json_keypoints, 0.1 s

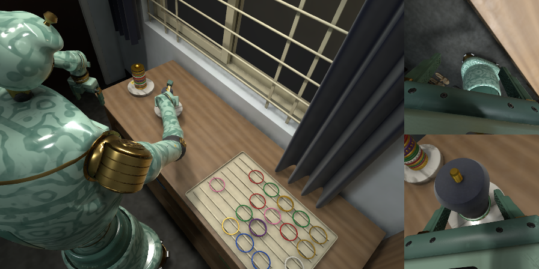R 655 15 79, 64 37 -68, 50 -87 0, 81. L 423 280 165, 1 0 -100, 17 -98 0, 110. Base. Camera -132 -501 980, 58 23 -78, 42 -90 5
{"right": {"points": [579.0, -29.1, 160.6, 629.9, 58.6, 79.0, 680.5, -29.0, 79.1]}, "left": {"points": [422.1, 279.5, 285.2, 434.4, 215.7, 165.2, 411.9, 343.7, 165.2]}, "base": [0.0, 0.0, 0.000]}

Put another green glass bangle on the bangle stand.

{"right": {"points": [557.6, -43.3, 176.9, 608.7, 44.4, 95.3, 659.3, -43.2, 95.5]}, "left": {"points": [421.8, 279.2, 285.4, 434.1, 215.4, 165.4, 411.6, 343.5, 165.5]}}
